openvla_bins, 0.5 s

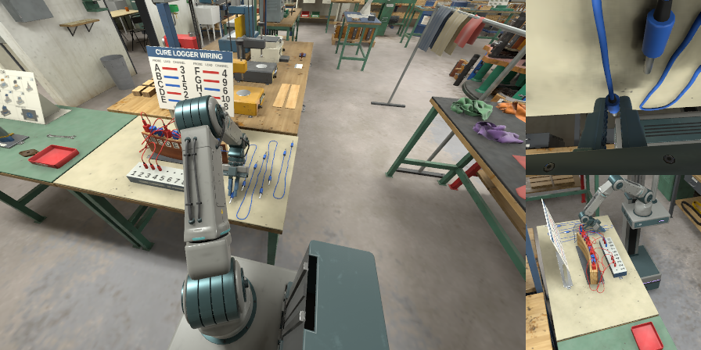R -129 78 817, -11 99 5, 99 12 -11, 12. Base. Head -77 47. Camera 680, 0 -68 -73

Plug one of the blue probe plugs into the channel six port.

122 89 68 189 127 121 1 128 128 128 128 128
